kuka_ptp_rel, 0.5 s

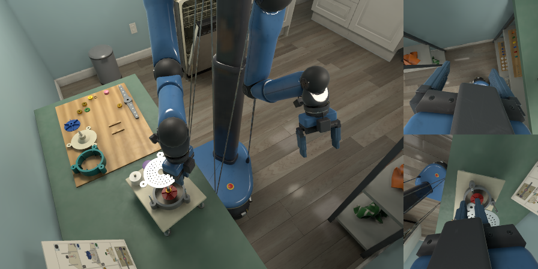R joints -39 45 62 0 -107 -53, 540 162 227, -1 -1 -100, 100 5 -1, 21. L joints 58 -9 145 0 -109 -18, 254 497 267, 24 40 -88, 66 -73 -15, 94. Torso joints 839. Base. Camera 838 447 930, -52 -35 -78, -52 86 -4

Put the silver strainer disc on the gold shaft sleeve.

R: PTP_REL {A1 -0.72, A2 2.81, A3 -5.73, A4 -0.01, A5 2.91, A6 0.71}
R: GRIP(0.0)
L: PTP_REL {A1 0.05, A2 0.03, A3 -0.06, A4 0.03, A5 0.02, A6 -0.03}
